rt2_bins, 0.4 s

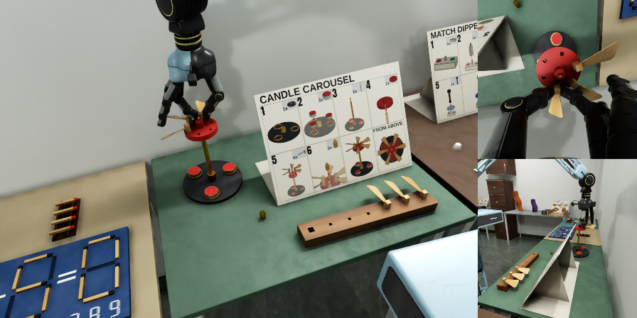R 719 416 232, 5 4 -100, 14 99 4, 6, tips 0 -17 176, 30 99 175, 0 13 178, -30 94 176. Camera -7 419 653, 76 -9 -64, -20 -97 -10

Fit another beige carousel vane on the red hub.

0 128 135 128 129 127 180 255 128 128 128 128 128 128 128 128 128 128 128 128
